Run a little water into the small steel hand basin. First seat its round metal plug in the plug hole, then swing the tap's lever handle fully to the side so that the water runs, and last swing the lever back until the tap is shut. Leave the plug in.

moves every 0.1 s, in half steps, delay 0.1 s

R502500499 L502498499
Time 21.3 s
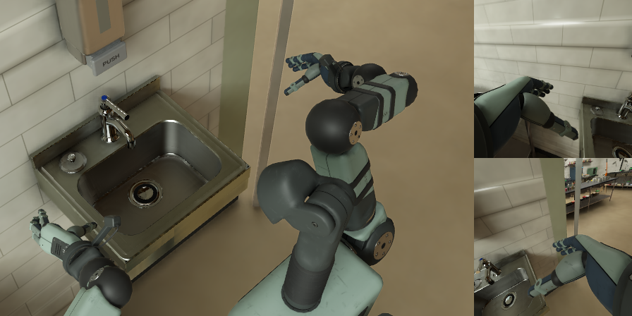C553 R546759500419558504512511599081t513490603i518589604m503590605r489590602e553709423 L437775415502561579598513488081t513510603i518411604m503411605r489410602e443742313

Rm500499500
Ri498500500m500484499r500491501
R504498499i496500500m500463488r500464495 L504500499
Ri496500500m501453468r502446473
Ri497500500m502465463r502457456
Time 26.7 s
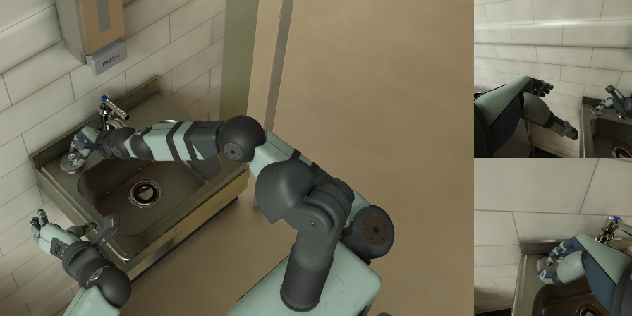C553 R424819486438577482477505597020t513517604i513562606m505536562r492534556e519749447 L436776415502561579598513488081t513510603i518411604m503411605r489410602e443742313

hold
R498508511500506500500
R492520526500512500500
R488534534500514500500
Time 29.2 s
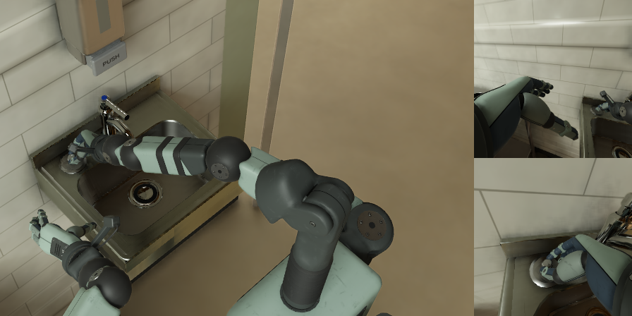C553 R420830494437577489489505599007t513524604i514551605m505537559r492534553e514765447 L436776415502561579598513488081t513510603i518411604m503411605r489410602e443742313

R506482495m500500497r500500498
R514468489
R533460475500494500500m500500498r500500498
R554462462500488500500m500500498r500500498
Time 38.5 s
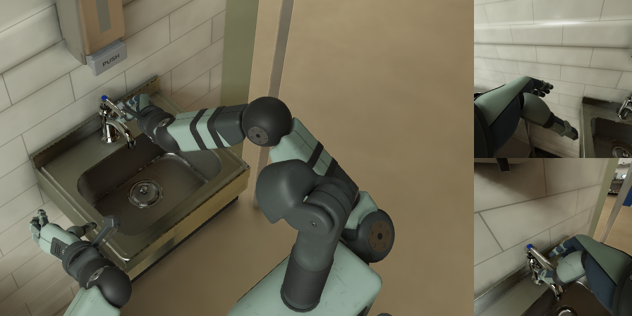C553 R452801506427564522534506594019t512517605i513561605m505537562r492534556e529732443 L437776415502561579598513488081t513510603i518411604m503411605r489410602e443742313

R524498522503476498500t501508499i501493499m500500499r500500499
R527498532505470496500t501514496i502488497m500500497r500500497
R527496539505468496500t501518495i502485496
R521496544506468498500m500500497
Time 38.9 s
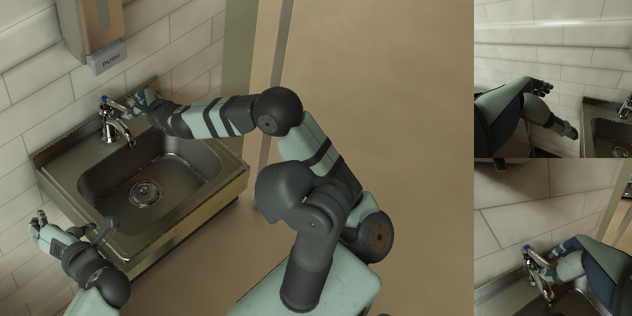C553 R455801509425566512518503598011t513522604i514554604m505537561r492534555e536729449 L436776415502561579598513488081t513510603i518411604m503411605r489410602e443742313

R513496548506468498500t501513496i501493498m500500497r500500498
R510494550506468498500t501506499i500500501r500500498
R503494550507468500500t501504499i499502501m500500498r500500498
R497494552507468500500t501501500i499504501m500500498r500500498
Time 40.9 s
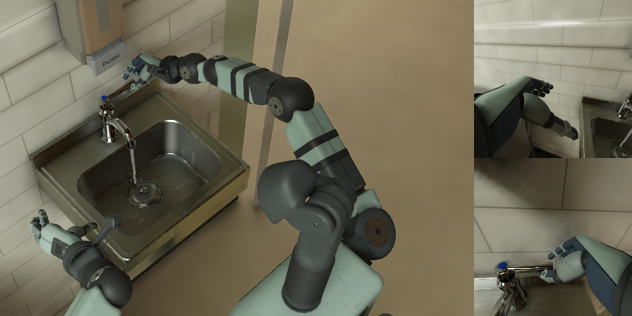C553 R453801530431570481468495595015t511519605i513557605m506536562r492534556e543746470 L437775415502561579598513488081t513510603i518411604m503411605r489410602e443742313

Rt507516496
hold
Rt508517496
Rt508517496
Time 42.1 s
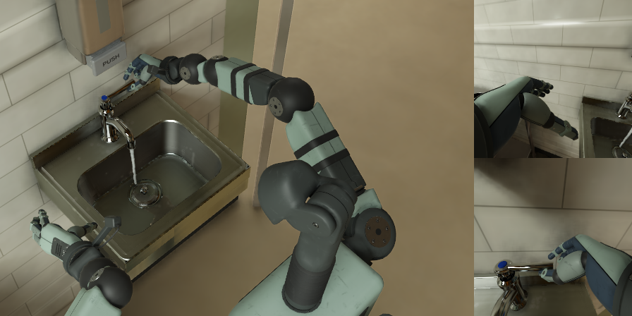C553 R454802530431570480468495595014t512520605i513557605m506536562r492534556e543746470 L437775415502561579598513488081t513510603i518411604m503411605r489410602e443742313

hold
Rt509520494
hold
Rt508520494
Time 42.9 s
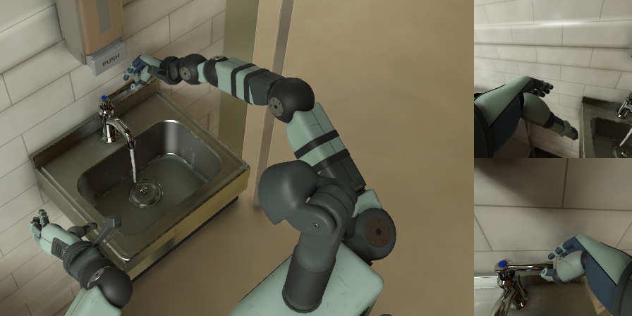C553 R454802530431570480468495595013t512521605i513557605m506536562r492534556e543746470 L437775415502561579598513488081t513510603i518411604m503411605r489410602e443742313

Rt509521494
hold
hold
hold
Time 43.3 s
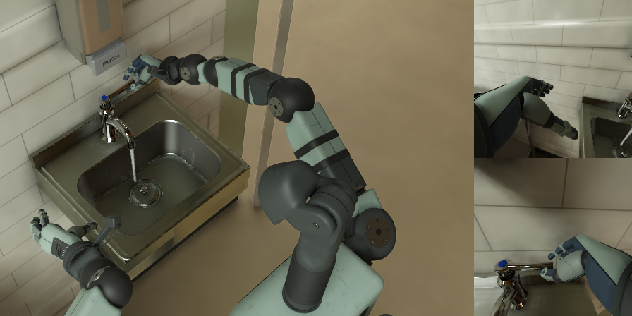C553 R454802530431570480468495595012t513521605i513557605m506536562r492534556e543746470 L437775415502561579598513488081t513510603i518411604m503411605r489410602e443742314

hold
hold
hold
Rt508521493
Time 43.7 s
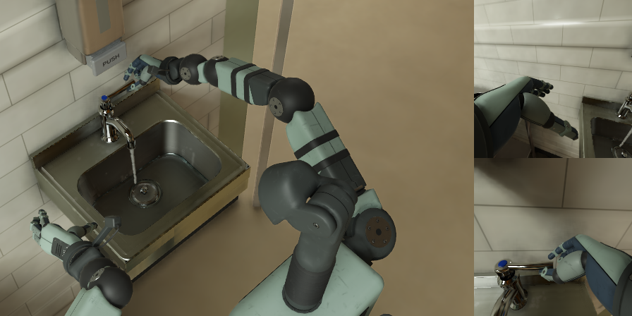C553 R454802530431570480468495595012t513522605i513557605m506536562r492534556e543746470 L437775415502561579598513488081t513510603i518411604m503411605r489410602e443742314

hold
hold
hold
hold
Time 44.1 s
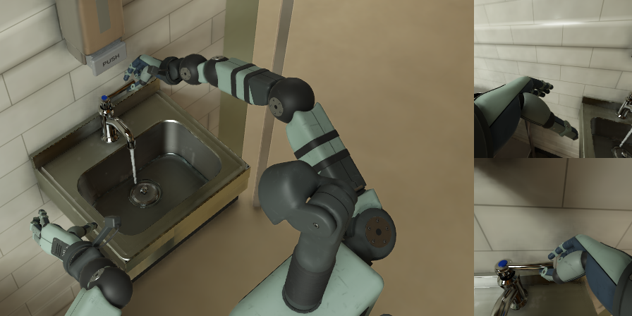C553 R454802530431570480468495595012t513522604i513557605m506536562r492534556e543746470 L437775415502561579598513488081t513510603i518411604m503411605r489410602e443742314

hold
hold
R490488513
R485486516502504503500
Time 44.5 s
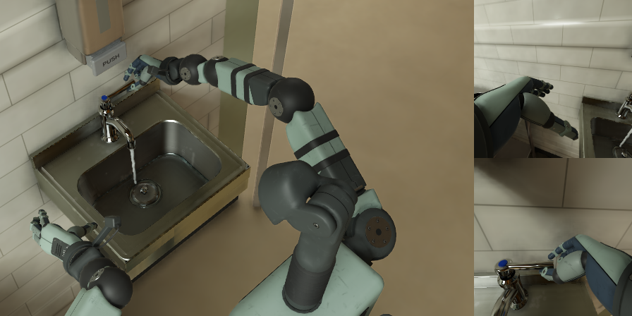C553 R454802530431570480468495595011t513522604i513557605m506536562r492534556e543746470 L437775415502561579598513488081t513510603i518411604m503411605r489410602e443742314

R482484519
R480484520501504504500t510523494
Rt512526493
Rt514529493
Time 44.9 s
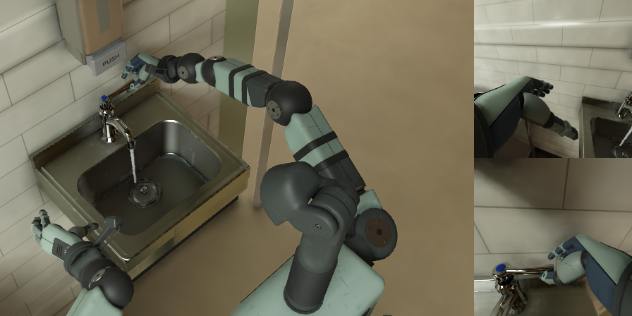C553 R452802532431569481469494595018t509516604i513557605m506536562r492534556e541749470 L437775415501561579598513488081t513510603i518411604m503411605r489410602e443742314

Rt515530492
Rt515531492
hold
R496484501t516531491
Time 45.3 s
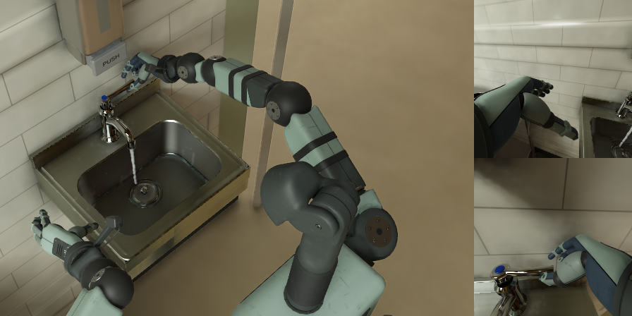C553 R452802532430569481469494595019t508515605i513557605m506536562r492534556e541749470 L437775415501561579598513488081t513510603i518411604m503411605r489410602e443742314

R504484492t516532491
R507484490t516529491
R511480484
R509480478500508503500
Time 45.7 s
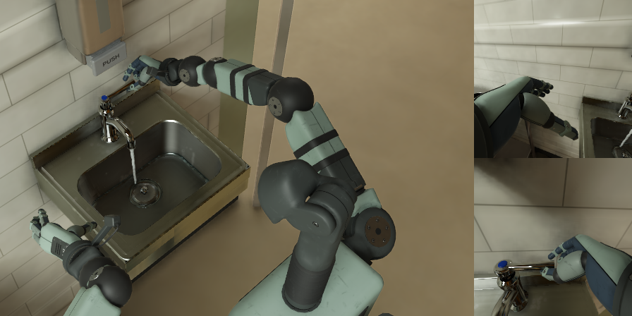C553 R453803530430569481469494595008t513526604i513557605m506536562r492534556e543745469 L436776416502561579598513488081t513510603i518411604m503411605r489410602e443742314

R505478471498516504500t511517493
R511476459495524504500t510512494m499500501
R518474451495530504500t509506496
R519478446495534504500t507501498
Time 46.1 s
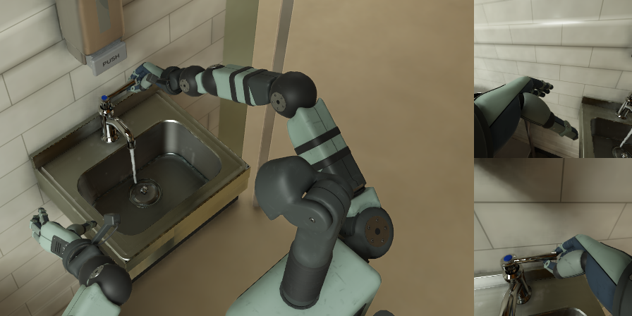C553 R456803525428568488480497598000t517538601i512558606m505536562r492534556e544737465 L437776416502561579598513488081t513510603i518411604m503411605r489410602e443742313

R515486444495534504500t504498500i501494499
R508498444494534502500t495489504
R501498444494534502500t490485505i501492499
R492496443495534504500t490486504i501492499
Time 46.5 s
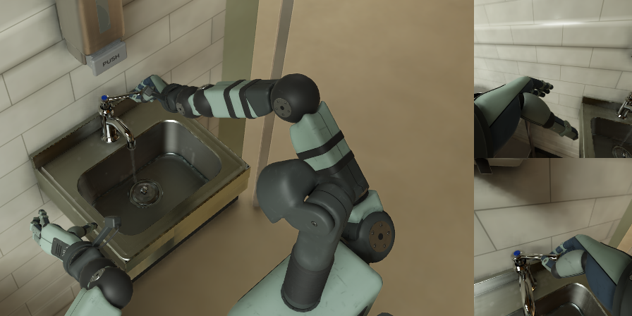C553 R459800515425566504506501600000t523536600i512561606m505537563r492534556e542729455 L437775415502561579598513488081t513510603i518411604m503411605r489410602e443742313

R485496441495534504500i501492499
R478496444495532504500i501492499
R471496452498526504500i501492498
R471498462498516504500t499499500
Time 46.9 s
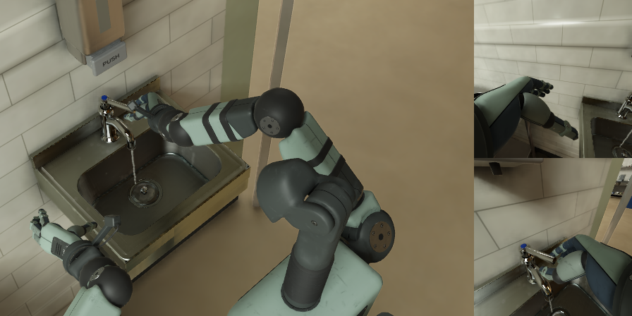C553 R456800504426565520531505595012t514523604i512558606m505537563r492534556e533728444 L437776416502561579598513488081t513510603i518411604m503411605r489410602e443742313

R473498471
R473496475
R472496473i502489498
R475498477i503486498
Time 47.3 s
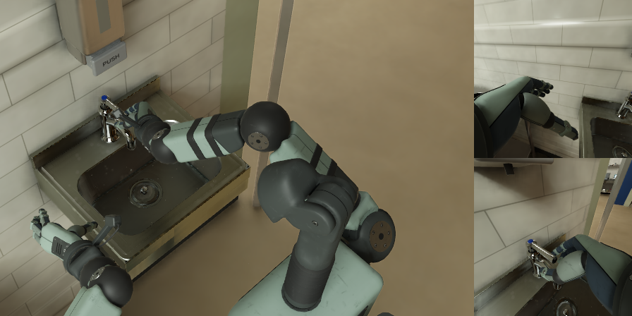C553 R452800499428564526538506592015t513522604i511563606m505537563r492534556e528731439 L437775416502561579598513488081t513510603i518411604m503411605r489410602e443742313

R474498479i503482497
Ri504479497
Ri504476496
Ri504474495
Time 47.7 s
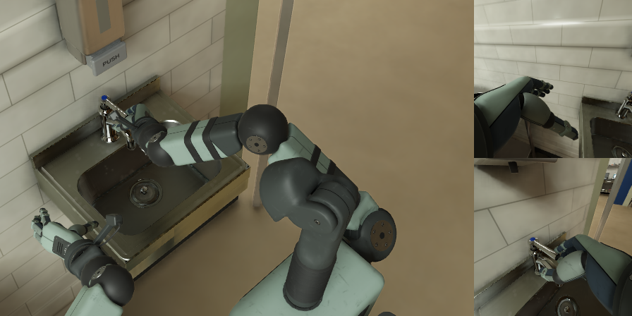C553 R451801498428564526539506592017t513522604i511567606m505537562r492534556e526732438 L437775416501561579598513488081t513510603i518411604m503411605r489410602e443742313

Ri505473494m501500500
R484492485501496502500t500496500i504476495
R490492490t500492500i504479495
R501488494t500489500i504483496
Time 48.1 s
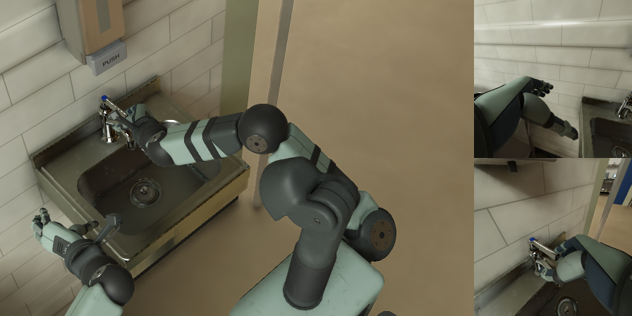C553 R451801499428565526539506592017t513521604i511565606m506537562r492534556e526732438 L437775416501561579598513488081t513510603i518411604m503411605r489410602e443742313

R516480491t500489500i504488498
R529468485t500488500i504494499
R538454474t500488500i503500501m499500500 L505496494
R544452462501496502500t500490500i502506502 L508496494
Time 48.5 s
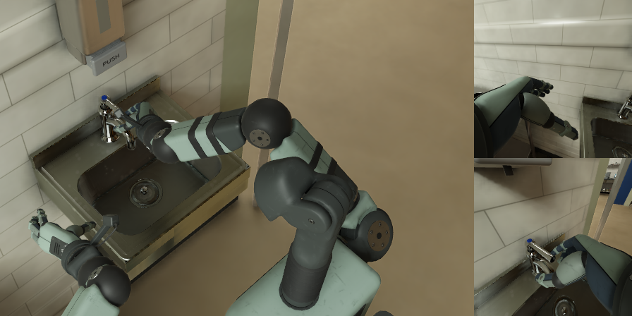C553 R454798499428564525538507592029t513508604i514563605m506537562r492534556e530728439 L436776416502561579598513488081t513510603i518411604m503411605r489410602e443742313

R556460458500490500500i499516501
R566470455500482500500i498516499
R575476456500476500500
R576480455500472500500i498506499
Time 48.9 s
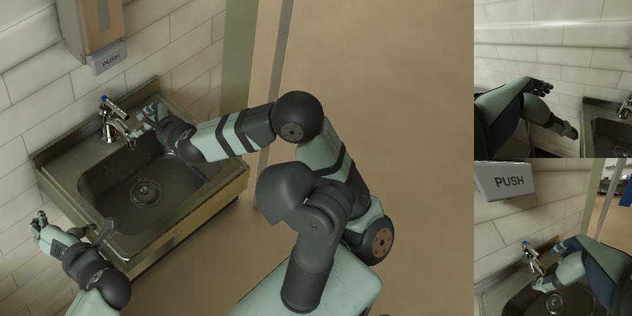C553 R466790489426564520531506595044t512499604i514574606m505537562r492534556e543717436 L437775415502561579598513488081t513510603i518411604m503411605r489410602e443742313

R561486459500476500500
R543490470500484500500
R521494484500492500500
L500500500
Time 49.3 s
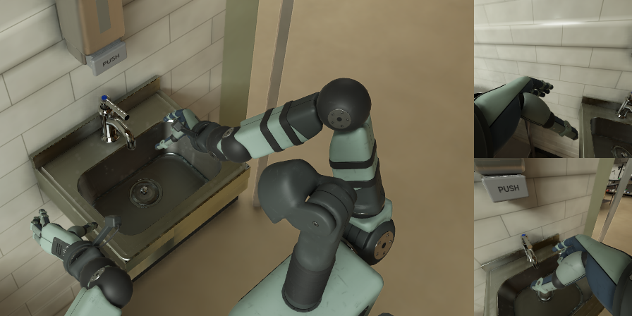C553 R479786480423563507515506599048t513498604i512580605m505537562r492534556e560710436 L437775415502561579598513488081t513510603i518411604m503411605r489410602e443742313

R502500499
R503500500
hold
hold
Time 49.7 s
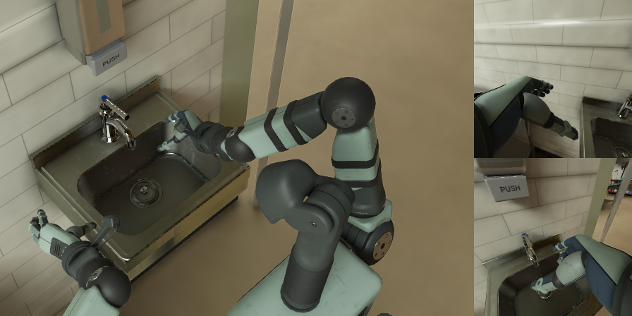C553 R479786480423564507514506599048t513498604i512580605m505537562r492534556e561710436 L436776416502561579598513488081t513510603i518411604m503411605r489410602e443742313

hold
hold
hold
hold
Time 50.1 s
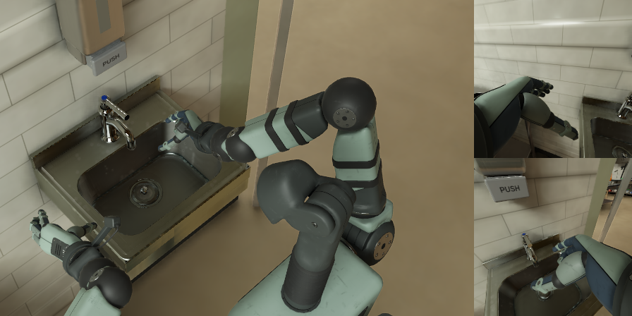C553 R479786479423564507514506599048t513498604i512580605m505537562r492534556e561710436 L437775415502561579598513488081t513510603i518411604m503411605r489410602e443742313

R504500499500498500500
hold
R503498500500500500500
hold
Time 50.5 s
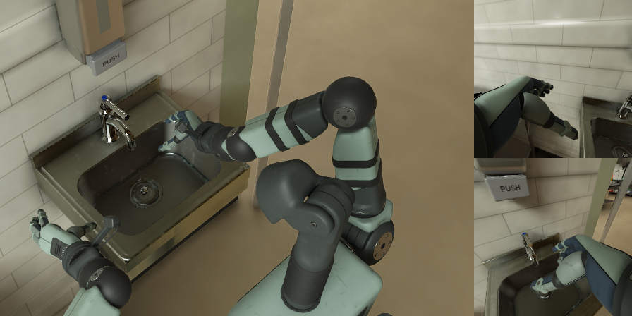C553 R479787479423564506513506599048t513498604i512580605m505537562r492534556e562710437 L437776415502561579598513488081t513510603i518411604m503411605r489410602e443742313

hold
hold
hold
hold
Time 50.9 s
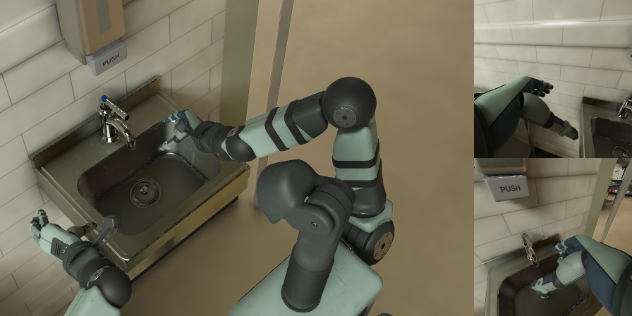C553 R479786480423564506513506599048t513498604i512580605m505537562r492534556e562710437 L437776415502561579598513488081t513510603i518411604m503411605r489410602e443742313

done
